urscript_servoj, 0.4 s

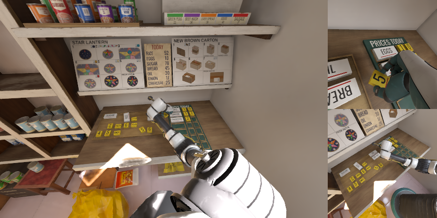R joints 24 25 77 -13 -86 82, 500 -524 61, 17 -1 -99, 5 -100 2, 17, tips 15 26 124, 15 70 125, 6 45 63, -10 43 56, -22 42 50. Torso joints 448. Base. Head -45 40. Camera 52 -65 660, 54 -54 -65, -71 -71 0
servoj([0.4170, 0.4435, 1.3390, -0.2251, -1.5030, 1.4254])
rq_move(210)
set_thumb([0.015, 0.026, 0.124])
set_index([0.015, 0.070, 0.125])
set_middle([0.006, 0.045, 0.063])
set_ring([-0.010, 0.043, 0.056])
set_little([-0.022, 0.042, 0.050])
set_torso([0.448])
set_base([0.000, 0.000, 0.0000])
set_head([-0.7848, 0.6993])

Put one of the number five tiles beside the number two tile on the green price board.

servoj([0.2743, 0.5929, 1.4480, -0.1102, -1.6481, 1.6628])
rq_move(251)
set_thumb([0.016, 0.036, 0.122])
set_index([0.017, 0.060, 0.123])
set_middle([0.006, 0.044, 0.062])
set_little([-0.021, 0.041, 0.051])
set_base([0.000, 0.000, -0.0006])
